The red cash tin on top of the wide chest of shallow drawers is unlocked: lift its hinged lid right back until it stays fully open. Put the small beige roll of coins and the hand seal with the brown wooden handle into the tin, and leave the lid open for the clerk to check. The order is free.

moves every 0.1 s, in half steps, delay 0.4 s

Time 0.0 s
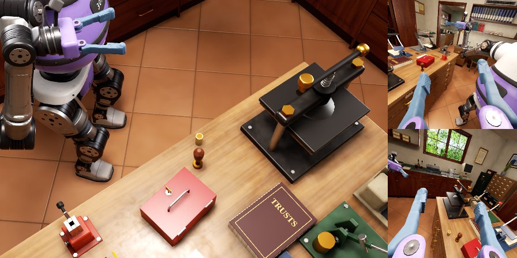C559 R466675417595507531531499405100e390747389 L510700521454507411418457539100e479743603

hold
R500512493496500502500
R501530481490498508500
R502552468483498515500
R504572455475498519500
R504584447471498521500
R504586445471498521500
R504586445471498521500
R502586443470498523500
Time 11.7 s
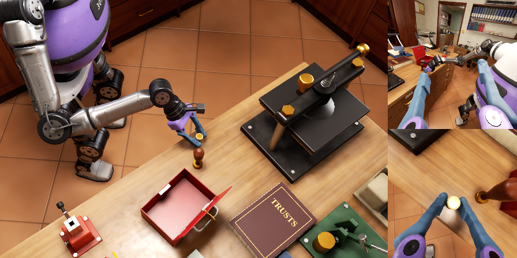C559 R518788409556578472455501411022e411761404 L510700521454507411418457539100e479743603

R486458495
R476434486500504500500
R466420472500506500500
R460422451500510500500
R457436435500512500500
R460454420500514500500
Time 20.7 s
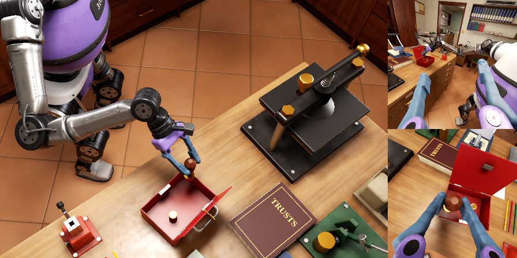C559 R509754366554572456436501423029e406744389 L510700521454507411418457539100e479743603

hold
hold
hold
R500518500
R500538500
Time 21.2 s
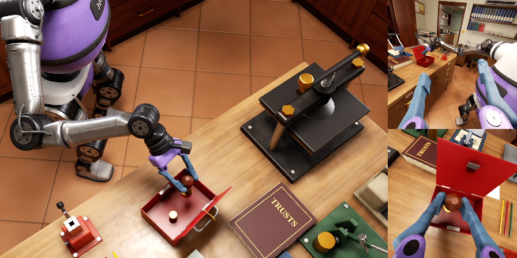C559 R508757357552572454434501425029e403743387 L510700521454507411418457539100e479743603

R499548502
R497550501
R497550501
R500546500
R500534500
R499524502
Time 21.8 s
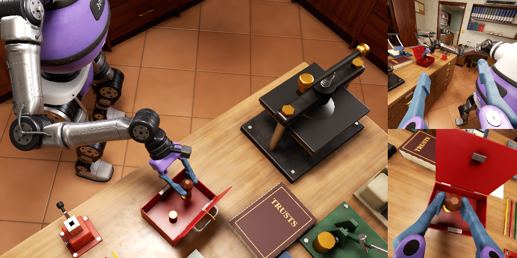C559 R508764357552572454434501425029e402745389 L510700521454507411418457539100e479743603

R499514502
R500508500500498500524
hold
hold
R500500500
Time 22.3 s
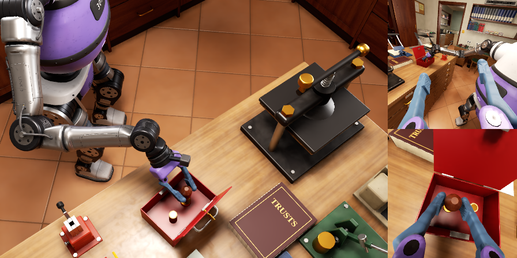C559 R507775357552572454434501425029e400749391 L510700521454507411418457539100e479743603

hold
hold
hold
hold
R490482508
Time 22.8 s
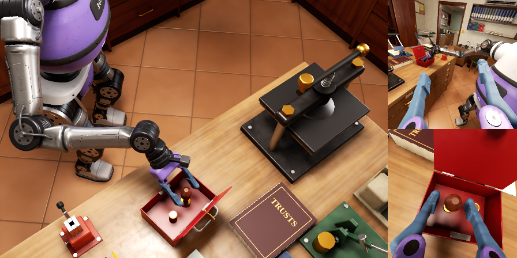C559 R508776357553572454434501425053e400749391 L510700521454507411418457539100e479743603

R482462517
R472444524
R465436530e479484488
R464432531
R462434535500500500540
R460436534499502502540
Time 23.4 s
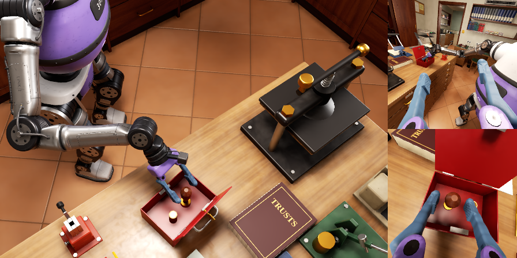C559 R505770359553571454434501425053e396746389 L510700521454507411418457539100e479743603

R461440532502500501540
R469452528502500501539
R477466520
R489482509
hold
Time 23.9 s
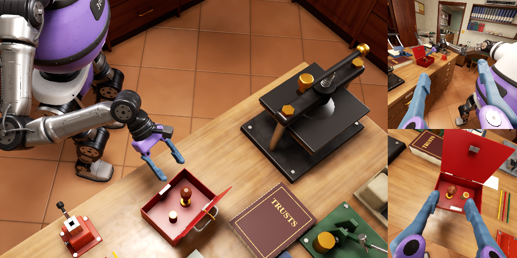C559 R495754368553571454434500425061e391742386 L510700521454507412418457539100e479743603

hold
R500500500
hold
hold
hold
